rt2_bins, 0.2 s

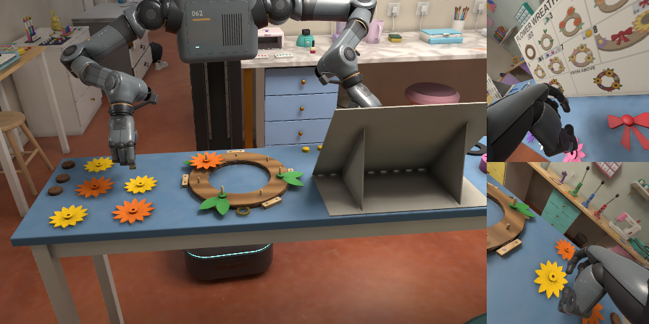R 549 -299 58, 1 0 -100, 100 -7 1, 12, tips 17 26 108, 26 66 109, 6 44 75, -13 40 66. L 524 378 87, 0 0 -100, -82 -58 0, 12, tips 17 -26 107, 26 -66 109, 6 -43 75, -13 -41 67. Base. Camera 1541 -133 603, -86 13 -49, 16 99 -2

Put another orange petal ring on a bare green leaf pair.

0 133 92 126 128 128 128 222 128 128 128 128 128 128 128 128 128 128 128 128 128 128 128 128 128 128 222 128 128 128 128 128 128 128 128 128 128 128 128 128 128 128
